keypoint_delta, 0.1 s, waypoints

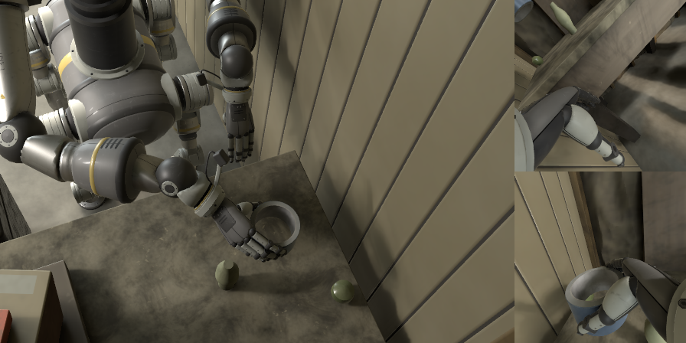R 118 1207 509, 80 57 17, 30 -15 -94, 81, tips 13 -8 104, 18 97 99, 3 91 105, -11 89 102, -24 87 86. L 46 1456 831, -5 100 -2, -17 1 99, 81, tips 13 10 103, 18 -89 104, 3 -90 105, -11 -90 102, -24 -88 86. Camera 2163, 7 89 46, 100 -7 0

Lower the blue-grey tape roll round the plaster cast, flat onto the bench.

R435490455502499494498501506t499522502i500488504m501486501r501496501l500500501 L500501501500500499502498499t500500500
